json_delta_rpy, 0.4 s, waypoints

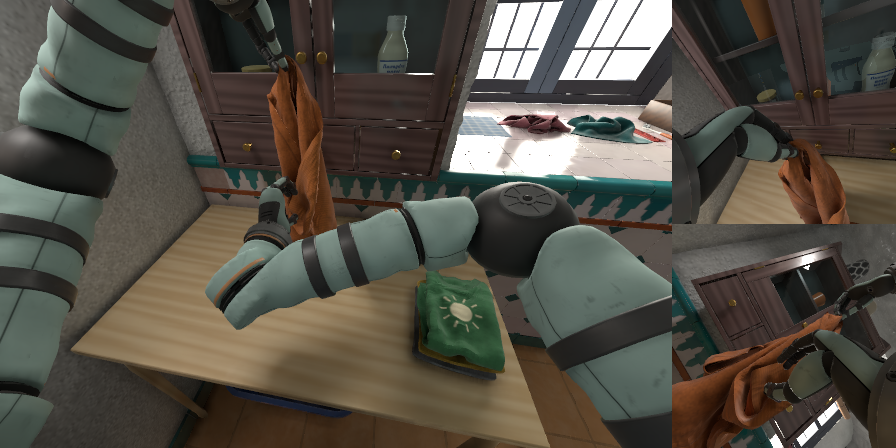R 494 168 1127, 83 -12 -54, 56 27 79, 32, tips 13 17 104, 18 62 105, 3 62 105. L 568 179 1342, 34 -34 -88, -81 -58 -9, 0, tips 14 -35 105, 18 -45 106, 3 -38 105. Base. Head 10 33. Camera 143 17 1388, 76 14 -64, 17 -98 -2

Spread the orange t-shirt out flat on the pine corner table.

{"right": {"position": {"x": 0.9, "y": 1.6, "z": -2.0}, "rotation": {"roll": 1.3, "pitch": -5.5, "yaw": 0.4}, "grip": 0.62, "thumb": {"thumb_x": 0.0, "thumb_y": -9.0, "thumb_z": 0.0}, "index": {"index_x": 0.0, "index_y": 9.0, "index_z": 0.0}, "middle": {"middle_x": 0.0, "middle_y": 8.2, "middle_z": 0.0}}, "left": {"position": {"x": -0.2, "y": 0.0, "z": 0.2}, "thumb": {"thumb_x": 3.8, "thumb_y": -34.7, "thumb_z": -19.6}, "index": {"index_x": -2.5, "index_y": 22.4, "index_z": -11.8}, "middle": {"middle_x": 1.4, "middle_y": 10.3, "middle_z": -6.8}}, "base": {"forward": 0.0, "left": 0.1, "turn_left": 0.0}}
